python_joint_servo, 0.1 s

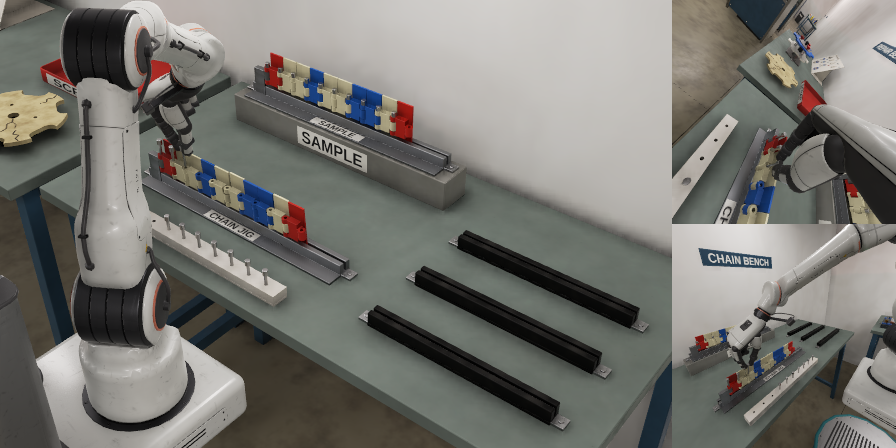R joints -33 11 111 34 38 -96, 504 392 141, 20 -2 -98, 11 99 1, 0, tips 21 50 177, 23 77 179, 9 64 89, -14 61 79, -31 59 72. Torso joints 516. Base. Camera -471 -874 1097, 60 53 -60, 65 -76 -2
arm.servo_j([-0.578, 0.193, 1.937, 0.588, 0.656, -1.680])
arm.gripper.move(0.000)
arm.move_thumb(0.021, 0.050, 0.177)
arm.move_index(0.023, 0.077, 0.179)
arm.move_middle(0.009, 0.064, 0.089)
arm.move_ring(-0.014, 0.061, 0.079)
arm.move_little(-0.031, 0.059, 0.072)
torso.move(0.516)
base.move(0.000, 0.000, 0.000)

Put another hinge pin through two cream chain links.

arm.servo_j([-0.595, 0.202, 1.918, 0.518, 0.660, -1.611])
arm.move_thumb(0.022, 0.058, 0.174)
arm.move_index(0.025, 0.068, 0.175)
arm.move_little(-0.030, 0.059, 0.072)
